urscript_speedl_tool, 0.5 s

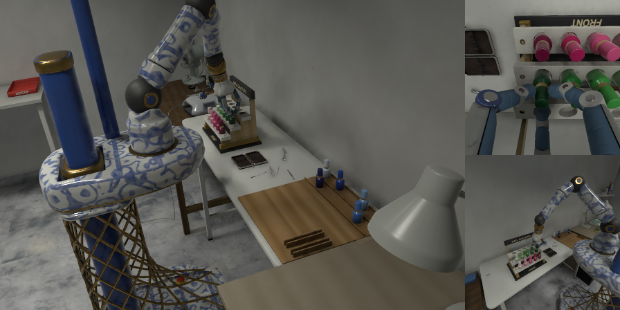R -61 625 1600, 19 98 5, 19 -9 98, 19, tips 0 -18 146, 15 8 146, -15 8 146. Base. Camera 778, -4 46 89, 100 9 0

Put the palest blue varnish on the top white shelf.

speedl(in_tool([-0.029, -0.054, -0.069, -0.02, 0.00, 0.09]), a=5)
rq_move(194)
set_thumb([0.000, -0.012, 0.002])
set_index([0.013, 0.008, 0.000])
set_middle([-0.011, 0.007, 0.002])
set_base([0.000, 0.000, 0.000])
